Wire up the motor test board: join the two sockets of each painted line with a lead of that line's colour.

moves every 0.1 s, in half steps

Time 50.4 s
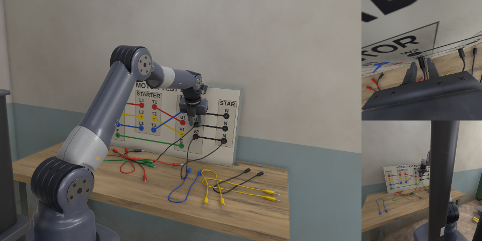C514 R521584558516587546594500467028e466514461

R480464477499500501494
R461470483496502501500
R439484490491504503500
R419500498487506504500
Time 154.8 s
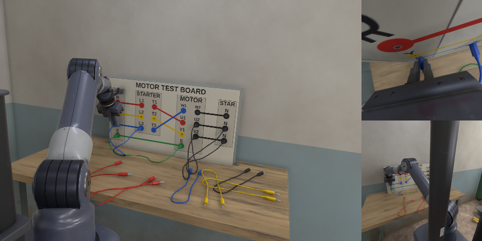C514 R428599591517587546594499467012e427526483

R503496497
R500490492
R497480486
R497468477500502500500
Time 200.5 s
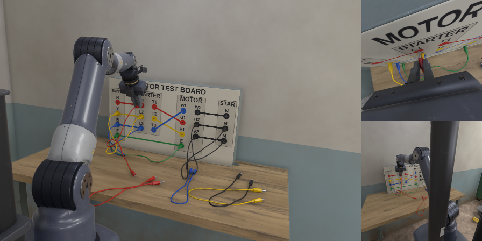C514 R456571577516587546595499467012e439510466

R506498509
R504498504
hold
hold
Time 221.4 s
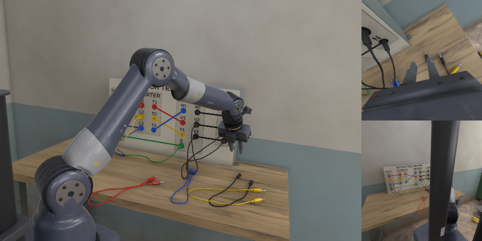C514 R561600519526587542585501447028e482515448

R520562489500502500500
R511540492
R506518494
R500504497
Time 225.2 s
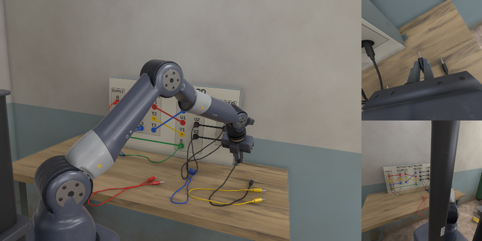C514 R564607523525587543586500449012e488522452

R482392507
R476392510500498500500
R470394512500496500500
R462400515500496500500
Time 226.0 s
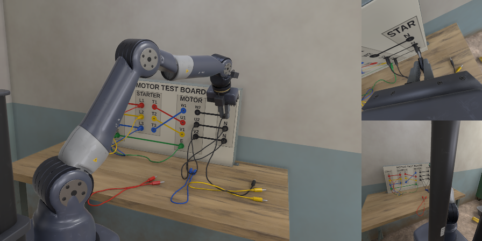C514 R545566533522587544589500455012e472510448

R409456542500492500500
R405468543499490501500
R401478544499490501500
R402484546501490501500
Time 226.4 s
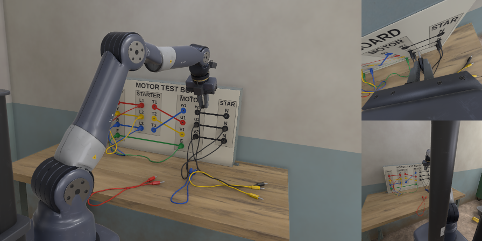C514 R524559543519587545592500462012e463506449

R405486543500490500500
R420490536500492500500
R445492524501494501500
R470496512
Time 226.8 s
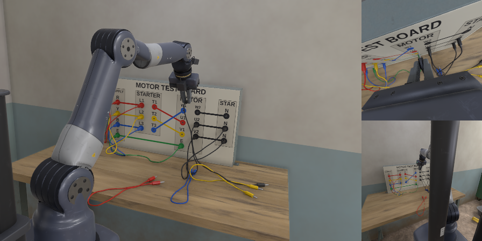C514 R509558550516587546594500467012e457504450

R489498503
hold
hold
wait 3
R503500497
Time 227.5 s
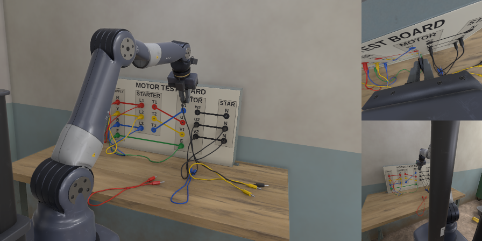C514 R509558550516587546594500467012e456504450

hold
hold
hold
R509510497
R520526497
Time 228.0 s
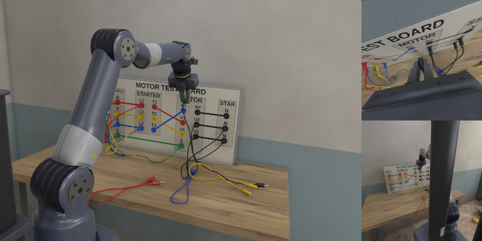C514 R509559550516587546594500467012e457504450

R533544499
R541552502
R537544506
R530530513
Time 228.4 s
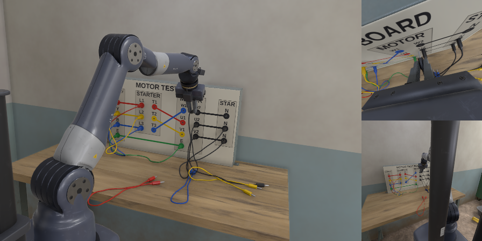C514 R517569551516587546594501467012e461507454

R517512517
R510502518
R506498514
R503498509
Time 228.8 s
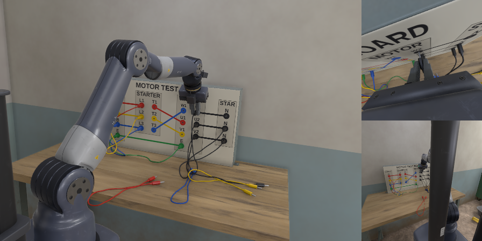C514 R520571555516587546594500467012e464511458

hold
R501496501
hold
hold
R507498516
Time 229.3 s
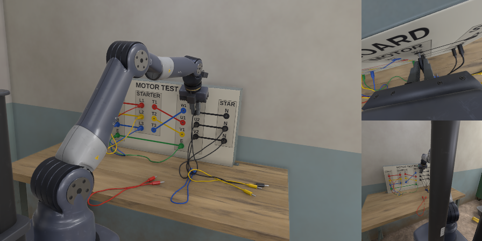C514 R520571556515588545594501467012e464511458

R511500528503500497500
R514500537507500496500
R514500537
R514500537
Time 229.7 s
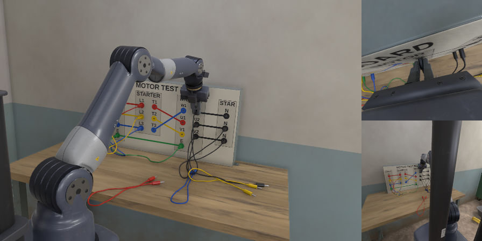C514 R521571559515588545594500467012e467515462

R511500528506500497500
R511500528507500496500
R511500526
R507498516
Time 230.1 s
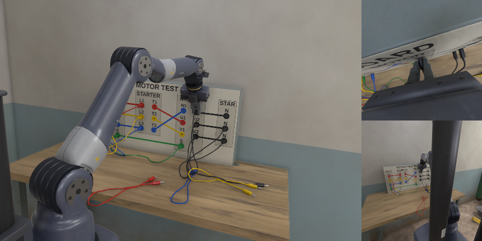C514 R521571559515589544594500467012e467515463

R504498504506502497500
R503498503
R503498503504500499500
hold
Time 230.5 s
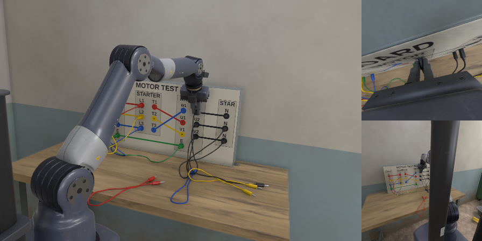C514 R521571559516588545594500467012e466514461

hold
R503498503501500499516
R501496499
R499490493
R497480486
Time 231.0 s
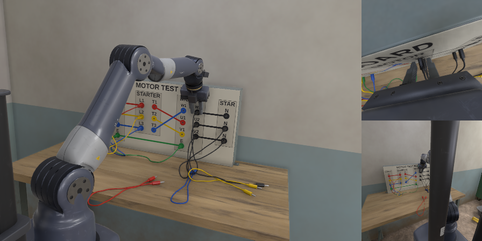C514 R521570558516588545594500467028e466513461

R497468475
R503462463
R523472446500502500500
R546492435500504500500
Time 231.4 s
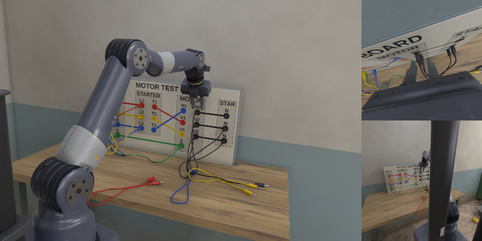C514 R523564551516588545594500466028e464509455

R563510427500504500500
R571524424500504500500
R573536423500504500500
R573540423501504499500
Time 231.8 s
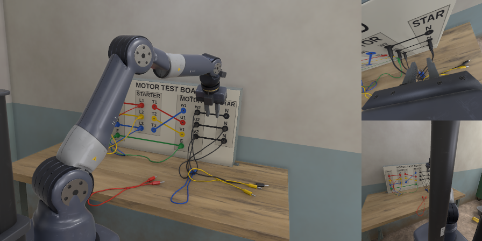C514 R538569535518587545593500463028e469508448

R570544426501504499500
R570550429500504500500
R570556429500504500500
R566558433500504500500
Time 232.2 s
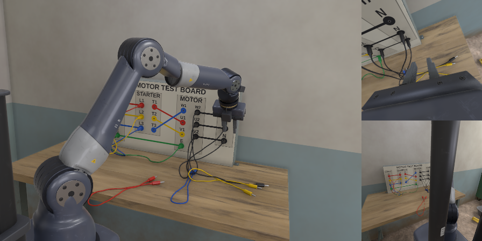C514 R554580519519587545592500461028e476509443

R560564436500504500500
R559568437500504500500
R553572443500504500500
R546572452499504499500
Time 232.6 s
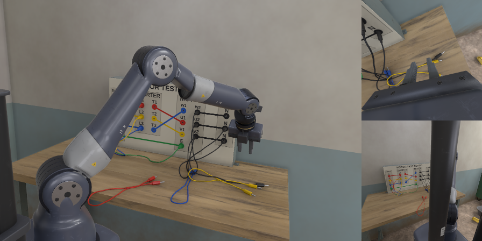C514 R566595505520587545591501458028e485514441

R531556466
R519536479501502499500
R507516490
hold
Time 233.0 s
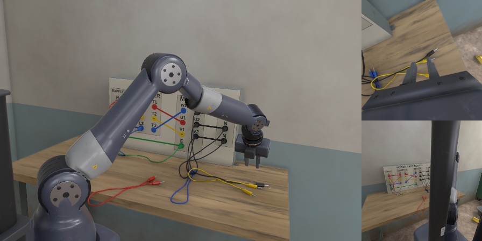C514 R571604500521587545590501457028e490517440

hold
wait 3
R497498500
hold
R499498501
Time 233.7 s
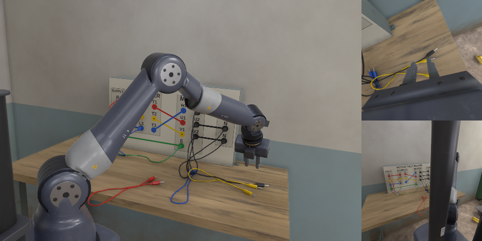C514 R571604500521587545590500457028e490517440

hold
hold
R501498499500504500491
R504498499500510500500
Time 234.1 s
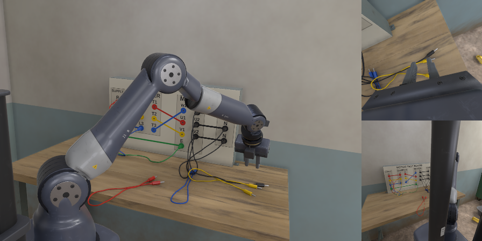C514 R571604500522587545590500456026e490517440

R508500500500520500500
R513502502500528500500
R516502502500534500500
R516502499500534500500
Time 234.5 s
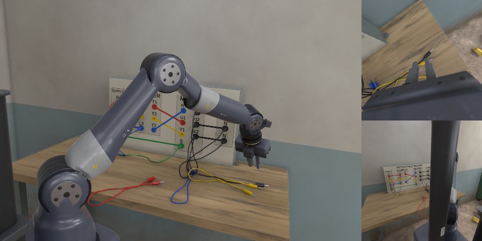C514 R574605501530587540580500440019e489517442

R516504496500536500500
R516506493500536500500
R514506494500536500500
R514506494500536500500
